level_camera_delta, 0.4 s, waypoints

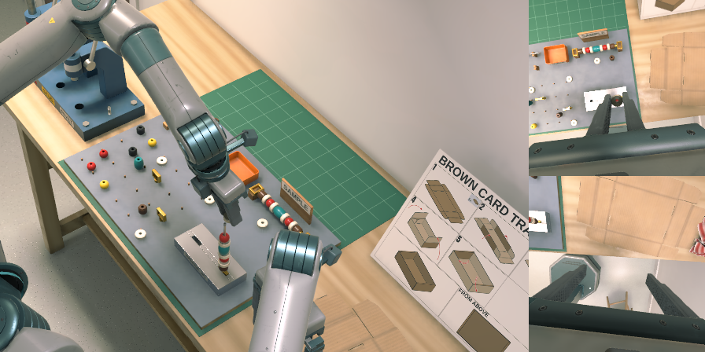R 96 1207 715, 0 100 0, 55 0 -84, 128. L 0 1253 1046, 21 96 16, 61 0 -79, 24. Base. Camera 1480, 4 74 68, 100 -5 0

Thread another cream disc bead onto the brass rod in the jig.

R501501501500500500500 L492502496500500501476 B501500500
